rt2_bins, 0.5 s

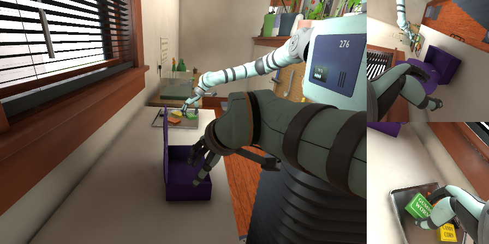R 460 -427 49, 0 0 -100, 90 43 0, 40, tips 13 13 104, 18 65 105, 4 66 105. L 428 186 156, 42 5 -91, -11 99 1, 54, tips 12 -6 104, 18 -73 105, 3 -72 105. Base. Camera 433 537 424, 6 -92 -40, -100 -8 2

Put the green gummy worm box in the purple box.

0 119 202 165 128 127 115 175 128 128 128 128 128 128 128 128 128 128 128 128 128 128 128 83 128 128 128 128 128 128 128 128 128 128 128 128
